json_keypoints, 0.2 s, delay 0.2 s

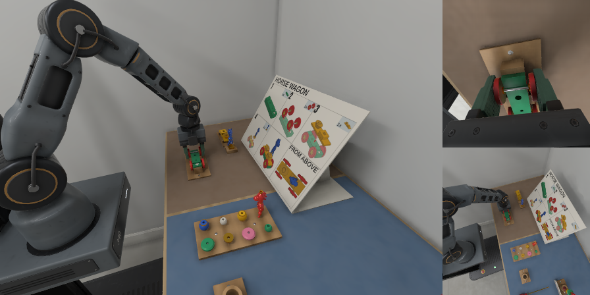R 432 219 35, 0 0 -100, 100 -6 0, 49. Base. Camera 377 -439 441, 20 83 -52, 96 -28 -7
{"arm": {"points": [432.3, 219.4, 154.7, 397.6, 221.2, 34.7, 466.6, 217.3, 34.6]}, "base": [0.0, 0.0, 0.000]}

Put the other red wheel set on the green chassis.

{"arm": {"points": [432.5, 219.7, 146.8, 389.7, 222.1, 27.0, 474.6, 216.8, 26.7]}, "base": [0.3, 0.0, 0.000]}
